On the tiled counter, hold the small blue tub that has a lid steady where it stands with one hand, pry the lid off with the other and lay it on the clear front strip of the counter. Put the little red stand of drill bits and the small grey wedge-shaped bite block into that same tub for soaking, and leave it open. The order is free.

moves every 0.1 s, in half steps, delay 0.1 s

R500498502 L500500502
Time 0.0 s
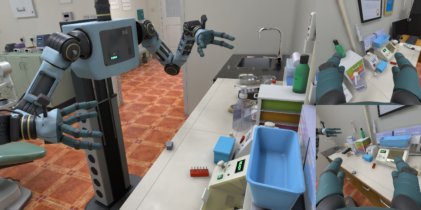C522 R457565383594516530526524406112t519434631i519566631m481566631r481434631e382578436 L559540488532528409405510470112t519566631i519434631m481434631r481566631e519580587

R500504502 L500504502
R500516502e500518500 L499516504e500518500
R499534504e500536500 L497534504e500536500
R497552504e500552500 L497552504e498552502
R500566502e502558502 L500566502e493560505
R500566502e502558502 L500566502e493560503
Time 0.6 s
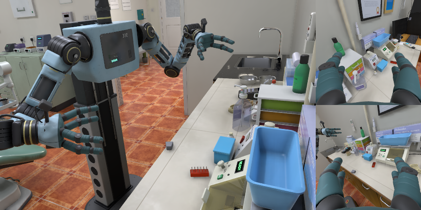C522 R457570383594516530526524406112t519434631i519566631m481566631r481434631e382582436 L559545488532528409405510470112t519566631i519434631m481434631r481566631e519584587

R500560502e500558500 L500560502e496558501
R498554502e500556500 L500554502e500556500
R498552502e500554498 L500552502e502554498
R500546502e498552498 L500546502e507552497
R500532502e499544496 L497532504e511542496
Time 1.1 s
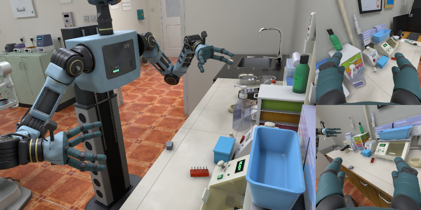C522 R457583383594516530526524406112t519434631i519566631m481566631r481434631e382594436 L559558488532528409405510470112t519566631i519434631m481434631r481566631e518596587

hold
hold
L500500502
hold
hold
hold
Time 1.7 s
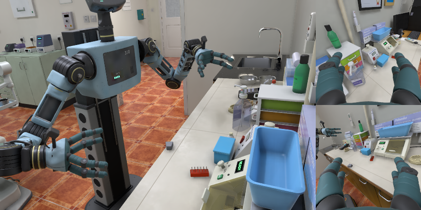C522 R457587383594517530526524406112t519434631i519566631m481566631r481434631e382600436 L559562488532528409405510470112t519566631i519434631m481434631r481566631e520601587

R509500508504504503500t500506500i500494500m500494500r500506500 L489514492504504501500t500494500i500506500m500506500r500494500
R518500512507508505500t500512500i500488500m500488500r500512500 L479528482508508502500t500488500i500512500m500512500r500488500
R535502519514514511500t500512500 L464550463515514505500t500488500i500512500m500512500r500488500
R546504523521520516500t500511500i500489500m500489500r500511500 L455568447523518506500t500489500i500511500m500511500r500489500
R558506527524524521500t500511500i500489500m500489500r500511500 L452584430529524510500t500489500i500511500m500511500r500489500e524498460
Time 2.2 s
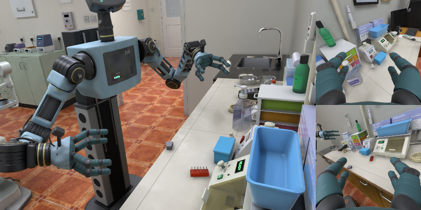C522 R460587384595519526520530407093t519446631i519555632m481555632r481445632e381600437 L556567484527533409404511475093t519554631i519445631m481445631r481555631e520601586

R563506531528528522500t500502500i500496500m500496500r500504500 L455592418531526510500t500489500i500511500m500511500r500489500e527498442
R567506533528530524500t500513500i500480500m500480500r500520500 L463596407533528510500t500493501i500511501m500511501r500489501e530498426
R569506534530530524500t500503500i500497500m500497500r500503500 L474598401533528508500t500497500i500503500m500503500r500497500e533494415
R569506534530530524500t500500499i500500499m500500499r500500499 L487596398533530508500t500495500i500508500m500508500r500492500e533488404
R571508534530530522500t500498499i500504499m500504499r500496499 L496594395533528508500t500484498i500523497m500523497r500477497e530484396
